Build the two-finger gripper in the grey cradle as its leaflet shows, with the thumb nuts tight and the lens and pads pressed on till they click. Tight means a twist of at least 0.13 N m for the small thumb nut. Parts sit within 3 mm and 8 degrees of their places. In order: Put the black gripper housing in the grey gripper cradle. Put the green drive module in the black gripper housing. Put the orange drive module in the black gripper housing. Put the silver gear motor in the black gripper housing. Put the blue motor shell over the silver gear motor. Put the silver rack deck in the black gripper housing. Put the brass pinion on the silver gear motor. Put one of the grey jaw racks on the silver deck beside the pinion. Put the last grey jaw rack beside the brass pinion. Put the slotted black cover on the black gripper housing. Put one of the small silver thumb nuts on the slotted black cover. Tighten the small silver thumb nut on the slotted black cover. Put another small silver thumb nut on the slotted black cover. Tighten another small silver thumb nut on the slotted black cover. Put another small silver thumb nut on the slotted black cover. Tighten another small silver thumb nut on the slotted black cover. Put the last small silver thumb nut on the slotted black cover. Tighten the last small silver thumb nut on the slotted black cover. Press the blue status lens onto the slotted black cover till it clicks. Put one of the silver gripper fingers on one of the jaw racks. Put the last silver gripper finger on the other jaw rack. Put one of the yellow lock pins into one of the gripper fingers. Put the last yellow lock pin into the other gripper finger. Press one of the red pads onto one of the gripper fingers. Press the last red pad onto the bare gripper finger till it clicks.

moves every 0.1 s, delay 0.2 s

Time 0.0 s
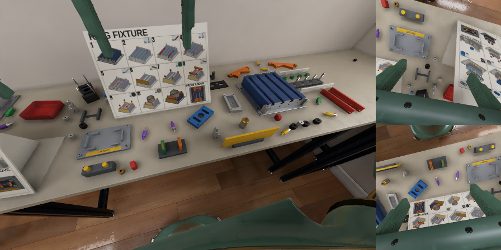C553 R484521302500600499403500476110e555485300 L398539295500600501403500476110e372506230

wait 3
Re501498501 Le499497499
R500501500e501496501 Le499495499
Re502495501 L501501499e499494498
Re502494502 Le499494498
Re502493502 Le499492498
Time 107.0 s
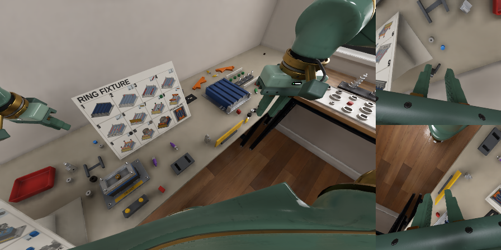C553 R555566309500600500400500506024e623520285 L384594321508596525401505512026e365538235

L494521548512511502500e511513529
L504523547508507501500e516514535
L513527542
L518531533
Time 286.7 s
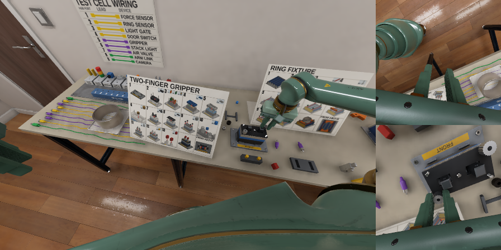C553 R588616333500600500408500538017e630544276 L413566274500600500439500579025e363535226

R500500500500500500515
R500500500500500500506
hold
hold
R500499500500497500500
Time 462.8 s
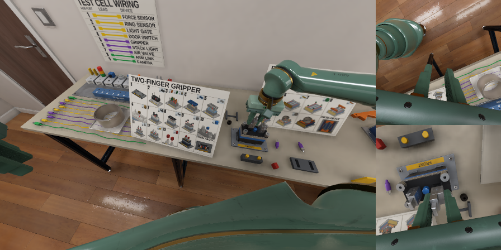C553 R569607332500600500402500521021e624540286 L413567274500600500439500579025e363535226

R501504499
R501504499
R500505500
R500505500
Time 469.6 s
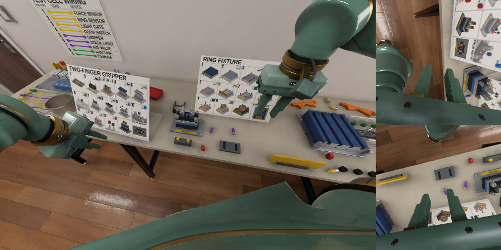C553 R555567309500600500402500520030e620529289 L427593303516593534547463580025e370570236

B479463499
B480465500
B481468500
B483471500
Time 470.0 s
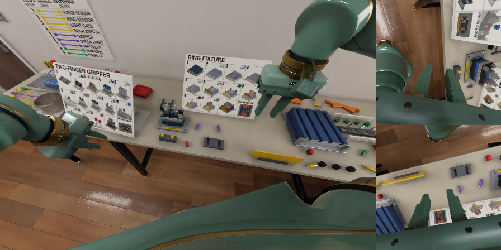C553 R555567309500600500402500520030e620529289 L427593303516593534547463580025e370570236

B485474500
B487477499
B489480499
B490483500
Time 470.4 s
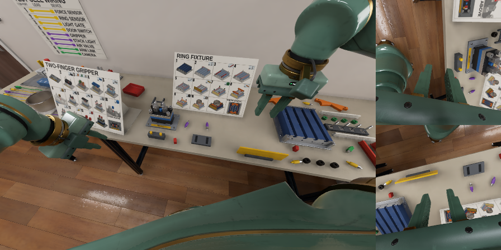C553 R555567309500600500402500520030e621529289 L427593303516593534547463580025e371570236

B492487500
B495491500
B497495500
hold
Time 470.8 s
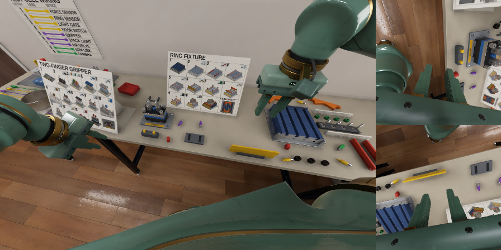C553 R555567309500600500402500520030e621529289 L427593303516593534547463580025e371570236

hold
L503504508504506503500
L507508516507512506500
L509510519509515506500
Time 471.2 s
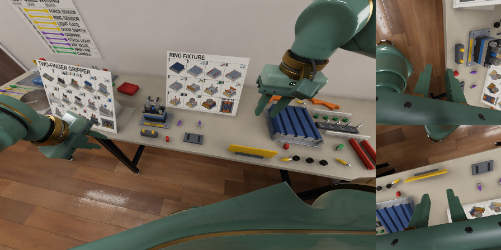C553 R555567309500600500402500520030e623529289 L427593304516593534548462579025e372570236

L508509520509515506500
L508509519509515507500
L509509519510515507500
L508510519510515507500
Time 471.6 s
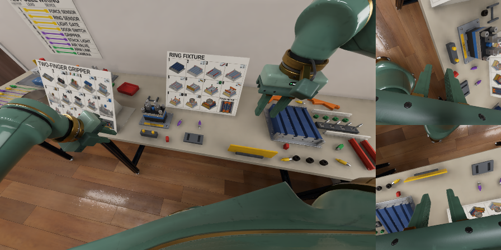C553 R555567309500600500402500520030e622529289 L431597312516589542568459561025e378577239

L508510519509515507500
L509509519509515507500
L509509519510515506500
L509509519510515506500e514515500
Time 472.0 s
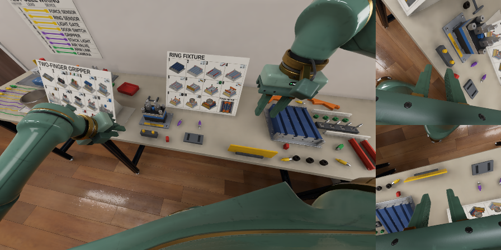C553 R555567309500600500402500520030e622529289 L435602321517585550584460538025e383584241

L509509519510515507500
L509510519510514507500
L509510519509514506500
L509510517509515506500
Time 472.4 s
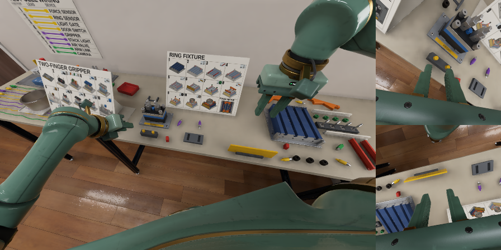C553 R555567309500600500402500520030e622529289 L439606329522579557593466512025e389590241

L508511515510515507500
L506513512510515507500
L505514510510514507500
L504515508511513508500
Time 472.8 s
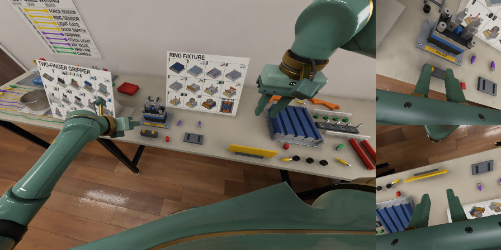C553 R555567309500600500402500520030e622529289 L443611337527574562596476487025e392592242

L504517507511513509500
L503518504511512509500
L501517502510510508500
L500511500506506505500
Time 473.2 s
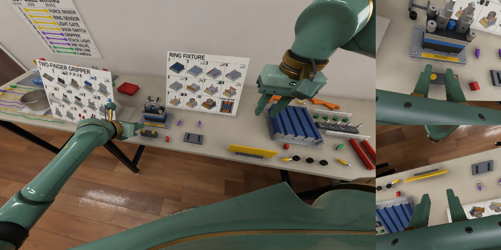C553 R555567309500600500402500520030e622529289 L444619340531568567593492465025e393594240

hold
hold
L500499500
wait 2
L500506499e503503496
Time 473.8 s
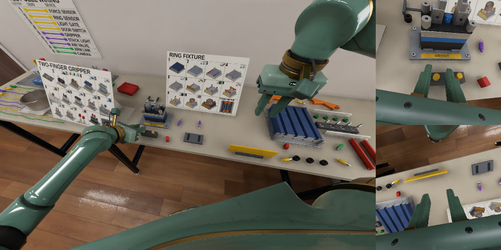C553 R555567309500600500402500520030e622529289 L445623340532564569591500458025e393595238

L500512498500501500500e504505495
L501513500
L502511503
L502506503
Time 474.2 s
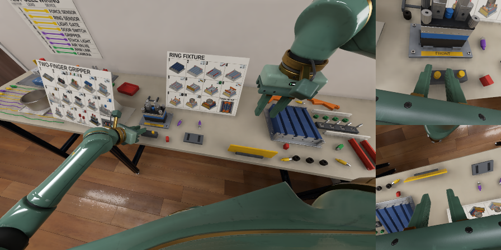C553 R555567309500600500402500520030e622529289 L444626340533564569590500457025e394596237

hold
hold
L499500500500500500475
hold
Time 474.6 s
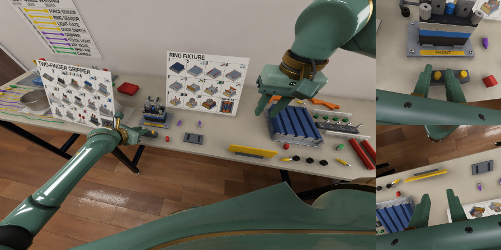C553 R555567309500600500402500520030e622529289 L445628341533564569590500457025e395597238

hold
L500500499
hold
hold
hold
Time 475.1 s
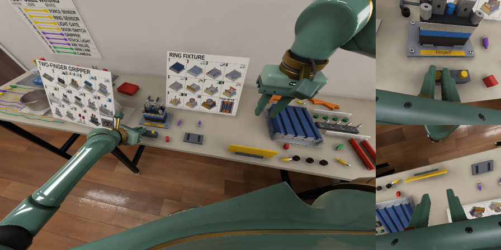C553 R555567309500600500402500520030e622529289 L445628341533564569590500457012e395597238

L500495500
L500490500
L500487500
L500486500
L500483500
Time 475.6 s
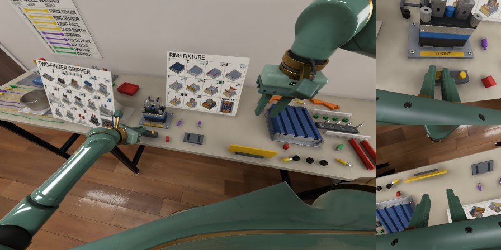C553 R555567309500600500402500520030e622529289 L445627341533564569590500457012e395596238

L500480500
L500477499
L500476499499498497500e498497504
L500485500493486485500
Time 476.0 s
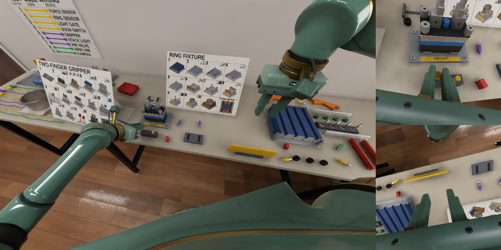C553 R555567309500600500402500520030e622529289 L445619341533564569590500457012e393594240

L501496500487473472500
L500500500484468466500
L500500500483467464500e521517495
L500499500483467464500
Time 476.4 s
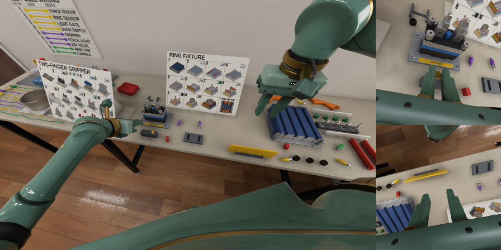C553 R555567309500600500402500520030e622529289 L445613341533564569594475478012e395596240

L499500500483467465500
L499500500483466465500e526515497
L499500500483466465500
L500500500484467465500
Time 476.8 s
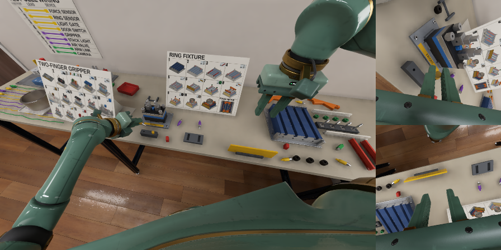C553 R555567309500600500402500520030e622529289 L445613341534564569565431532012e404602238

L500500500484467465500e530512499
L499500499483467465500
L500500499483467465500
L500500500483467465500e534508503
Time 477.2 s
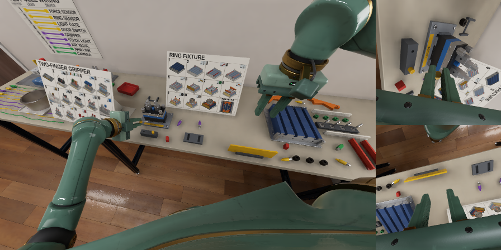C553 R555567309500600500402500520030e622529289 L445613341533564569497427568012e416608237

L499499500484467464500
L499500500483467464500
L500501501484468468500e535501506
L500502505491477486500
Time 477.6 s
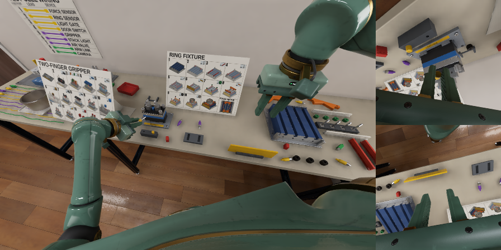C553 R555567309500600500402500520030e622529289 L445613341534564569431466564012e430611238

L501503509498487506500
L501502511500492514500
L501502511500492515500
L501502510500492515500
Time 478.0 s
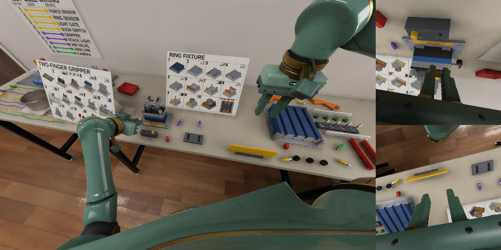C553 R555567309500600500402500520030e622529289 L445614343524567571408492539012e441611240

L502502510501493515500
L502502510501493515500
L501501510501492515500
L501501510500492515500
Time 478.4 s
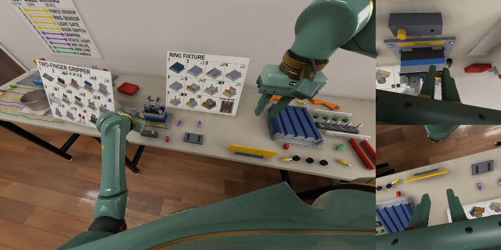C553 R555567309500600500402500520030e622529289 L446615348500569572409471528012e445610243

L501501509500493514500e502495510
L501500506500496508500e497497507
L500500501500499503500e498499502
hold
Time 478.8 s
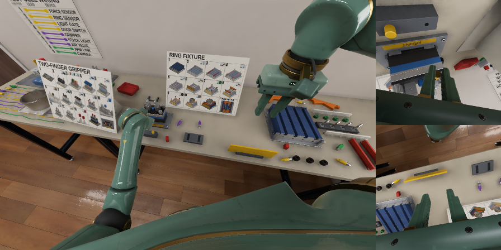C553 R555567309500600500402500520030e622529289 L446616353477566572415451518012e448608247

hold
hold
hold
L500499501
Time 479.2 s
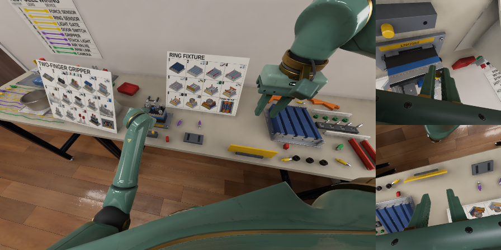C553 R555567309500600500402500520030e622529289 L446616353474565571416448517012e447608248

L502499503
L504498504
L503498504
L502499504
L502499503
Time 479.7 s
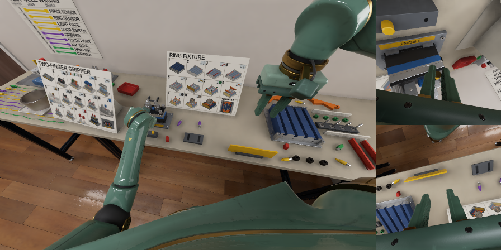C553 R555567309500600500402500520030e622529289 L447616354474565571416448517012e448608249

L501499503
L500499503
L500499503
L501499503
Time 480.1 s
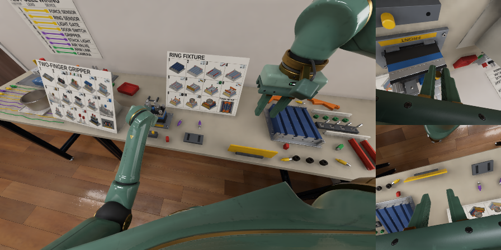C553 R555567309500600500402500520030e622529289 L448615356474565571416448517012e448607250

L501500503
L501500503
L501500503
L500499503
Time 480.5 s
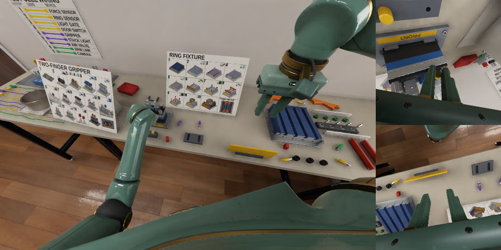C553 R555567309500600500402500520030e622529289 L448615357474565571416448517012e448606252

L500499503
L500499502
hold
L500500500
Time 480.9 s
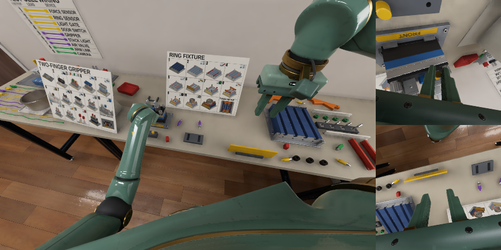C553 R555567309500600500402500520030e622529289 L449615359474565571416448517012e448606253

hold
L500499500499500500515
L500499499499500500510
hold
hold
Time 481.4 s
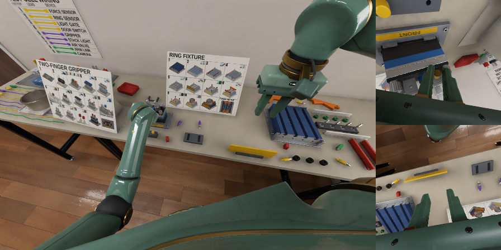C553 R555567309500600500402500520030e622529289 L449615359474566571416448517025e449605253

L500500500
L500500498
L499501495
L499501493
L498501493
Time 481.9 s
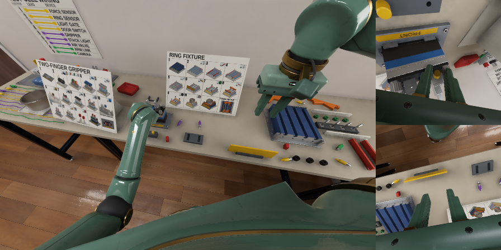C553 R555567309500600500402500520030e622529288 L449615359474566571416448517022e449605253

L499501495
hold
L500499499
L500499499500500500478
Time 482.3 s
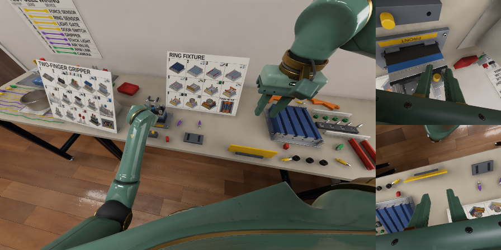C553 R555567309500600500402500520030e622529289 L448616356474566571416448517022e449607251

hold
hold
hold
hold
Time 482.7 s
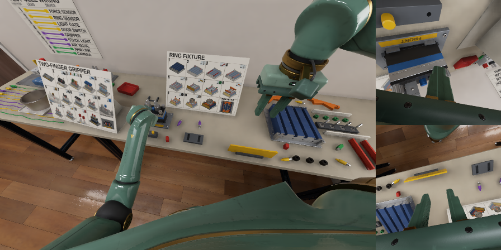C553 R555567309500600500402500520030e622529289 L448616356474566571416448517000e449607251

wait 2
L500500502
L500500504
L501499504
L501499503
L501499503
L501499504
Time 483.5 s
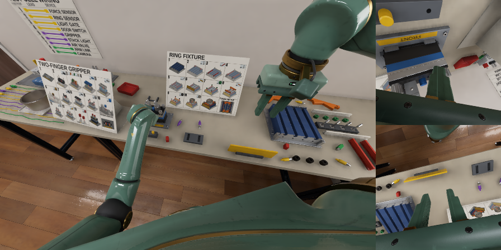C553 R555567309500600500402500520030e622529289 L448616358474566571416448517000e449606252

L501499504
L500499503
L500499501
L500499500
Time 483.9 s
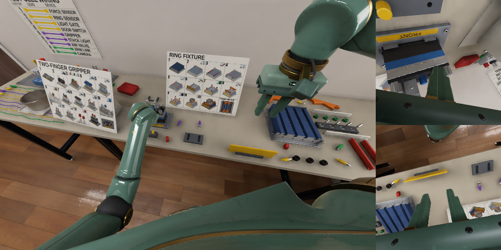C553 R555567309500600500402500520030e622529289 L449616359474566571416448517000e449605253

hold
hold
L499499494500500500514
L498498488500500500526
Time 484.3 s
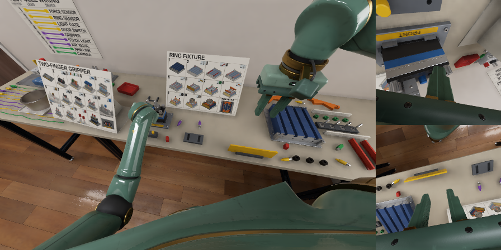C553 R555567309500600500402500520030e622529289 L449615360474566571416448517000e449605254

L497497487
L497496488
hold
L499499498
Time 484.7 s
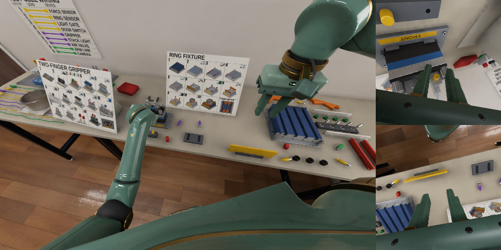C553 R555567309500600500402500520030e622529289 L448615356474566571416448517026e449607251

hold
hold
L501500500495515515500
L501499500489529530500
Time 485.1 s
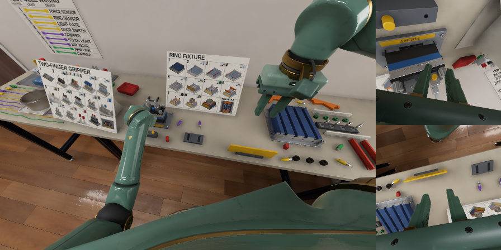C553 R555567309500600500402500520030e622529289 L447614354474566571416448517026e449607249

L500499500487534536500
L500500500486534536500e462493511
L501500500486534536500
L501499500487534536500
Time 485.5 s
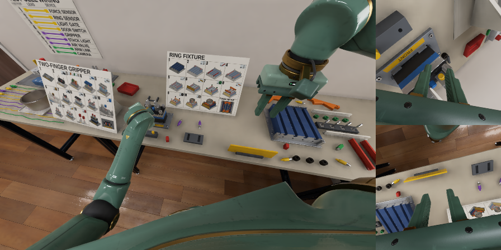C553 R555567309500600500402500520030e622529289 L448614354475565571459426553026e439607251

L501499500487534536500
L500499499486534536500
L500500499486534536500
L501500500487534535500
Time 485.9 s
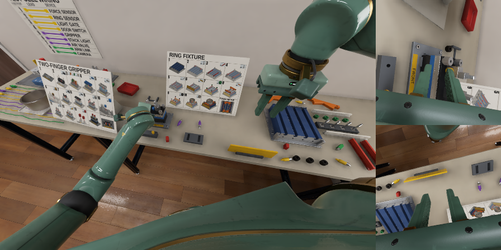C553 R555567309500600500402500520030e622529289 L448614354474565571534437570026e424602257

L501500500487534535500
L501500500486534536500
L500499500486534536500
L500499499487534536500
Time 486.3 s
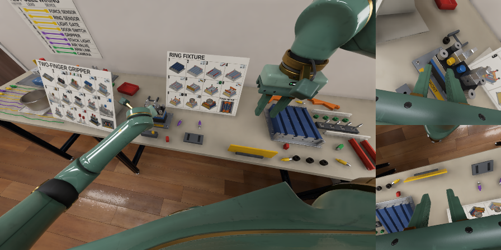C553 R555567309500600500402500520030e622529289 L448614354474565571588485545026e413594262

L501500499487534535500
L501500498488531532500
L504503492493520513500
L509507485499508492500
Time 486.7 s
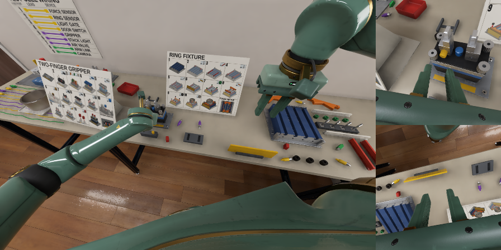C553 R555567309500600500402500520030e622529289 L448614354475565571594535501026e406583268

L510510481502502482500
L510509481502501481500
L511509482502501481500
L511509482502501481500
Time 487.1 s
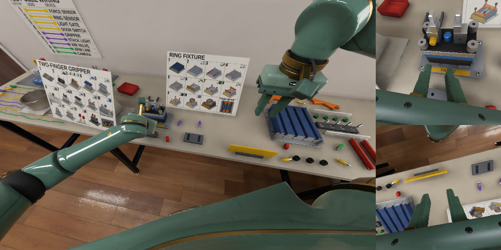C553 R555567309500600500402500520030e622529289 L451618348490568573593532482026e399582265

L510508482502501481500
L509507483502501483500
L506505490502501490500
hold
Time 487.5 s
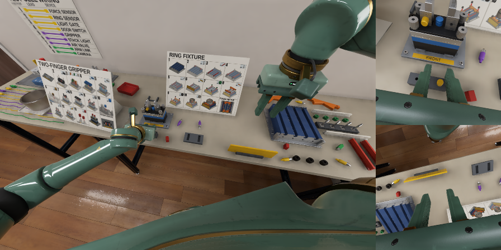C553 R555567309500600500402500520030e622529289 L456622340510566575598505482026e393585255

hold
hold
L500505498
L500511497
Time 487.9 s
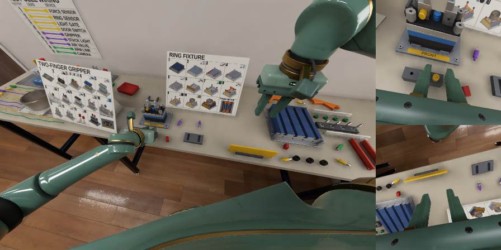C553 R555567309500600500402500520030e622529288 L457623338515564575598500481026e391586251

L501513500
L501511504
L501506503
hold
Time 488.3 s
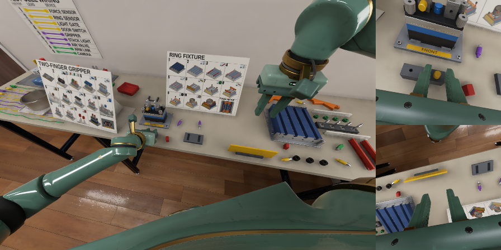C553 R555567309500600500402500520030e622529289 L457627338515564575598500481026e392588251

L500500499
L499500500500500500474
hold
hold
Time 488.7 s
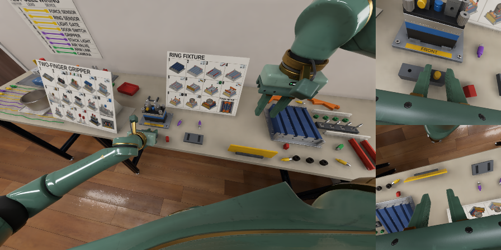C553 R555567309500600500402500520030e622529289 L457628339515564575598500481026e393588251

hold
hold
hold
L500495499
